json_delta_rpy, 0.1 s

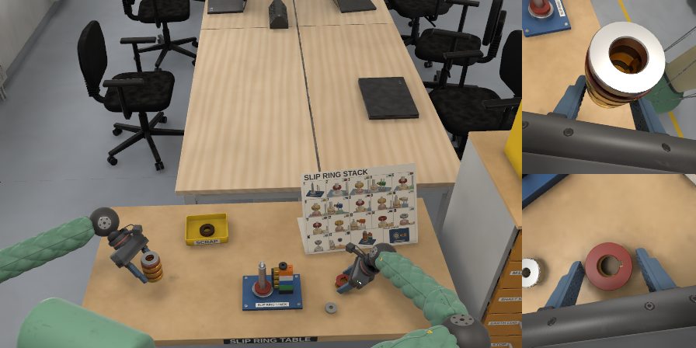R 732 -607 18, 22 50 -84, 91 -41 0, 69. L 660 14 214, -37 -59 -72, -85 53 0, 56. Base. Camera -398 -306 1490, 76 -2 -65, -5 -100 -3

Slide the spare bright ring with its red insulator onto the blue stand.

{"right": {"position": {"x": -0.1, "y": 0.5, "z": -0.2}, "rotation": {"roll": -0.1, "pitch": -0.2, "yaw": 0.0}, "grip": 0.59}, "left": {"grip": 0.38}}
